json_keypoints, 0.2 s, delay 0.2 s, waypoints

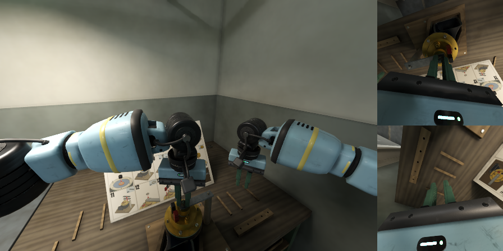R 608 -197 101, 0 0 -100, 46 89 1, 18. L 494 15 147, 0 0 -100, 7 100 0, 12. Base. Camera 219 0 467, 94 0 -34, 0 -100 0
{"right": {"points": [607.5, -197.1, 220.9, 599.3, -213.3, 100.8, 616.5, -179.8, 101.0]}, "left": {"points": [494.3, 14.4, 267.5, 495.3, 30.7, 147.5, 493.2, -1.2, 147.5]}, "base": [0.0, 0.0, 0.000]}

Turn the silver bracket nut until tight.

{"right": {"points": [607.3, -197.2, 221.9, 599.2, -214.0, 101.9, 616.4, -180.5, 102.0]}, "left": {"points": [493.9, 14.3, 268.1, 499.2, 23.2, 148.1, 488.7, 6.2, 148.1]}, "base": [0.4, 0.2, 0.000]}
